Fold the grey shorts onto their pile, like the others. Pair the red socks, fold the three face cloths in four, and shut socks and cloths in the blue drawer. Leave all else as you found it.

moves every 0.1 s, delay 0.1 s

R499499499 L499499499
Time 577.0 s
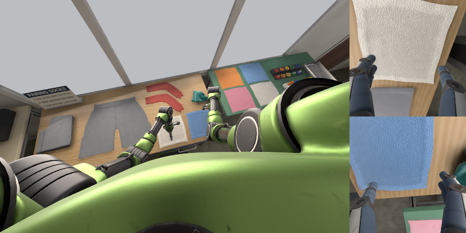C568 R571736353500600500477500597126t500425646i512574647m488574647e553652289 L487736315500600500523500403126t500575645i512426647m488426647e449653257 E487568

E510498
E534494
E568488
E602483
E625479
E633477
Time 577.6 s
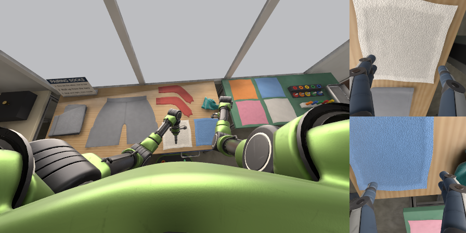C566 R593736334500600500498500600126t500425646i512574647m488574647e562652276 L503736315500600500502500400126t500575645i512426647m488426647e454654266 E499566

L499500499 E624479
E599483
R499499499 L499500499 E562489
hold
hold
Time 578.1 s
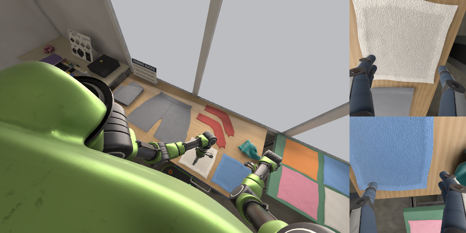C560 R630737261500600500556500583126t500425646i512574647m488574647e572654231 L546738296500600500444500417126t500575645i512426647m488426647e478655284 E534560

hold
hold
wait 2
R497497509503506498500t500504500i500496500m500496500 L496496503500495500500t500496500i500504500m500504500
R496495517507512497500t500512500i500488500m500488500 L494493506500489500500t500488500i500512500m500512500
R495493525510517495500 L492491508500485500500t500488500i500512500m500512500
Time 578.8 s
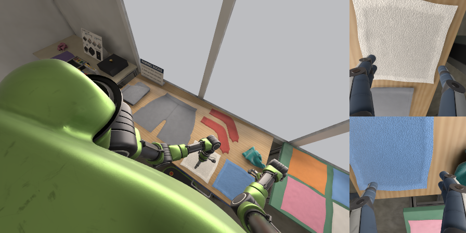C560 R631737258500600500558500581126t500426646i512573647m488573647e571654229 L547738295500600500443500418126t500574646i512427647m488427647e478655284 E535560

R494492527511519495500t500511499i500490499m500490499 L491490509500483499500t500489500i500511500m500511500
R494492528511520495500t500511499i500490499m500490499 L491490510500483500500t500489500i500511500m500511500
R494492528511520495500t500511500i500489500m500489500 L491490510500483500500t500489500i500511500m500511500
R495492528508521497500t500512500i500488500m500488500 L492490510500483500500t500489500i500511500m500511500
R496491528505521499500t500513500i500487500m500487500 L491490509500483500500t500489500i500511500m500511500
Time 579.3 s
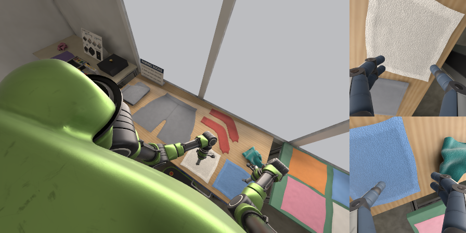C560 R629734270510598514578483560089t500447645i512553647m488553647e567655227 L544733299500600500465500406089t500554646i512448647m488448647e472657284 E535560

R498489528503522501500t500512500i500488500m500488500 L491490509500483500500t500489500i500511500m500511500
R498489528502522502500t500512500i500488500m500488500 L492490509500483500500t500489500i500511500m500511500
R498489528501523502500t500512500i500488500m500488500 L491491509501483500500t500489500i500512500m500512500
R497489527501523502500t500506500i500495500m500495500 L491490510501483500500t500498500i500502500m500502500
R498489527501523503500i500498500m500498500 L491490509500483500500t500489498i500508499m500508499
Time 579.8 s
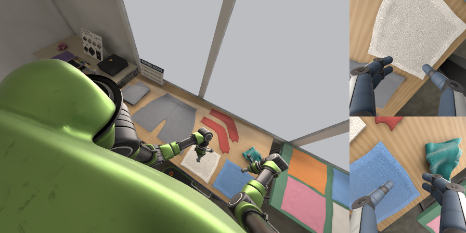C560 R629731281513598514592483536056t500463646i512536647m488536647e569654229 L541730303500600500486500401059t500539646i512463647m488463647e468657282 E535560

R498489527501523503500t500505499i500496499m500496499 L491490509500483500500t500498500i500501500m500501500
R498489527501523503500t500514497i500490498m500490498 L492490509500483499500t500489498i500509499m500509499
R498489528501522503500t500503500i500498500m500498500 L491490509500483500500t500499500i500502500m500502500
R498489528501522503500t500497501i500501501m500501501 L492490510500483500500t500492499i500506499m500506499
R498489528501522503500 L492490510501483500500t500503501i500499500m500499500
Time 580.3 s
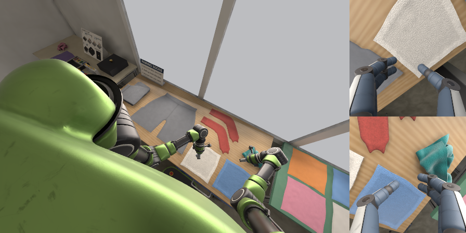C560 R629727292514599510599486504037t500475644i512528645m488528645e572653233 L538726307500600500510500401042t500529645i512470646m488470646e463658280 E535560

R498489527500523502500 L491491509501483500500
R498489527500523502500 L491490509500483500500
R497489527501523503500t500499500 L491490509500483500500
R498489527501523503500 L491490509500483500500
R498489528501523503500 L492490509501483500500
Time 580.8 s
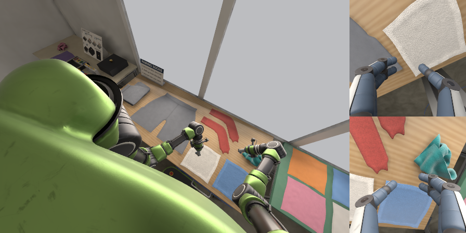C560 R628723303513599506596489473045t500468645i512531647m488531647e575651237 L535722311500600500534500406045t500532646i512469646m488469646e459658278 E535560

R498489527501523502500 L492490509500483500500
R499489527501523502500 L492490509500483500500
R499489527501522502500 L491490509500483500500
R498489527501522503500 L492490509501483500500
R498489527501522503500 L492490509501484500500
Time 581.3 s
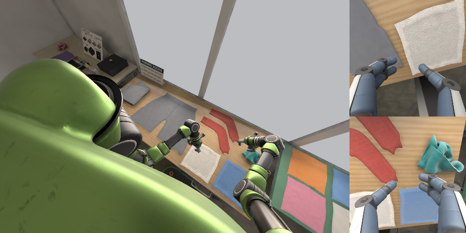C560 R628718315510599503581493441046t500468645i512531647m488531647e576649243 L531718315500600500557500418045t500532646i512469646m488469646e454658274 E535560

R498489528501523503500 L492490509500483500500
R499489527501523502500 L491490510500483500500
R498489527501523502500 L491490509500483500500
R498489527501523502500 L491490509500483500500
R498489527501523503500 L492490509501483500500
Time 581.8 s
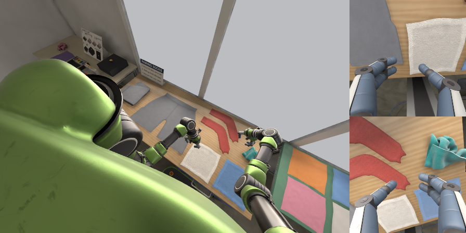C560 R627714327507600501558497419046t500468645i512531647m488531647e577647247 L528714319499600500575500434045t500532646i512469646m488469646e452657271 E535560

R498489527501523503500 L492490509501483500500
R499489527501522502500 L492490509501483500500
R499489527501522502500 L491490509500483500500
R499489527500522502500 L491490509500483500500
R499488528501523502500 L492490509500483500500
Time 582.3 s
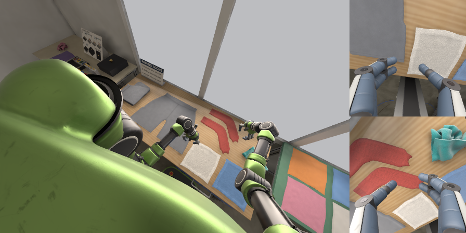C560 R627711337504600500533499406046t500468645i512531647m488531647e578645252 L526711323499600500587501451045t500532646i512469646m488469646e450657269 E535560

R498489527501523503500 L492490509500483500500
R498490526501522502500 L492491509501484500500
R498492518501516502500 L494493506501489500500
R499495510
R499498502500503500500 L499498500500498500500
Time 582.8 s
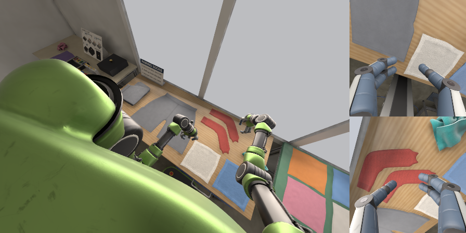C560 R627707347500600500503500400046t500468645i512531647m488531647e579641259 L523707326499600500596501472045t500532646i512469646m488469646e449656266 E535560

hold
hold
R500499499
hold
hold
L498499499
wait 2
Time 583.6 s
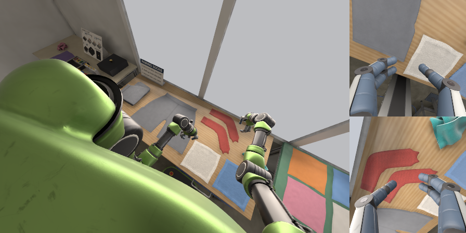C560 R627707348500600500500500400046t500468645i512531647m488531647e579641259 L522707327499600500597501474045t500532646i512469646m488469646e449656266 E535560

R499499499
L500500499
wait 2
B501502501
B503508505
B506517511
B509527516
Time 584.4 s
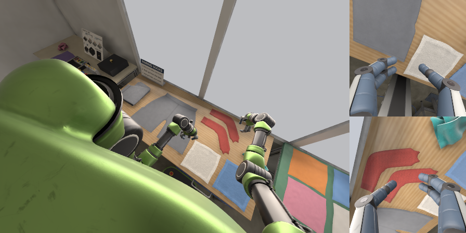C560 R626706349500600500500500400046t500468645i512531647m488531647e578641260 L522707327499600500597501474045t500532646i512469646m488469646e448656267 E535560

B512536521
B514545527
B516552532
B518558535
B519562537
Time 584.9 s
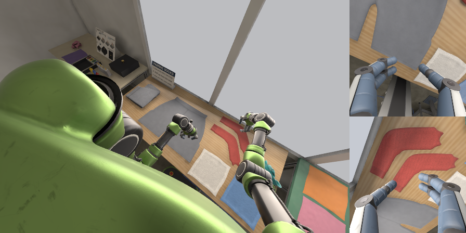C560 R626707349500600500500500400046t500468645i512531647m488531647e578640260 L522707327499600500597501474045t500532646i512469646m488469646e448656267 E535560

B520566540
B521569542
B522570543
B521570542
B521568542
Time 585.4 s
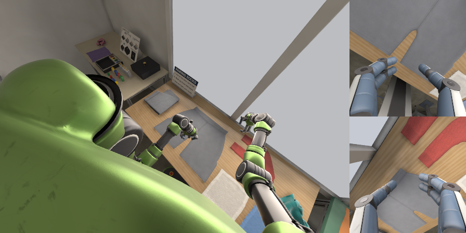C560 R627707348500600500500500400046t500468645i512531647m488531647e578641259 L522707327499600500597501474045t500532646i512469646m488469646e448656266 E535560

B520566540
B519561537
B517556533
B515549530
B513542526
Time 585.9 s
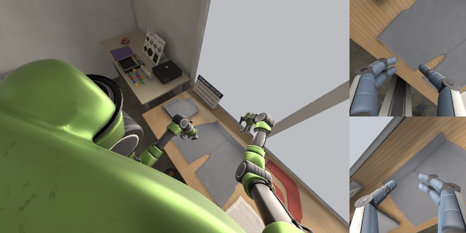C560 R627706348500600499500499400046t500468645i512531647m488531647e579641258 L523707326500600500597500474045t500532646i512469646m488469646e449656265 E535560

B511533521
B509524515
B505515509
hold
hold
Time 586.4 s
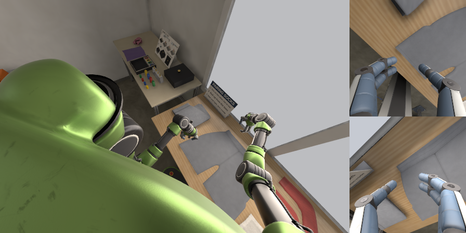C560 R627707347500600499500499400046t500468645i512531647m488531647e580641257 L523707325500600500597500474045t500532646i512469646m488469646e449656264 E535560

hold
L500499498
hold
hold
hold
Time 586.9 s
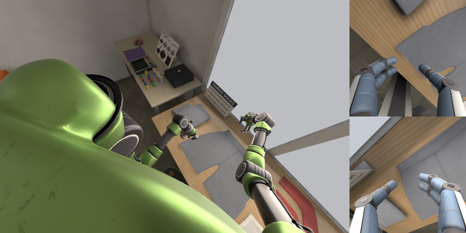C560 R627707349500600500500500400046t500468645i512531647m488531647e579641260 L522707327499600500597501474045t500532646i512469646m488469646e448656267 E535560

hold
hold
hold
hold
hold
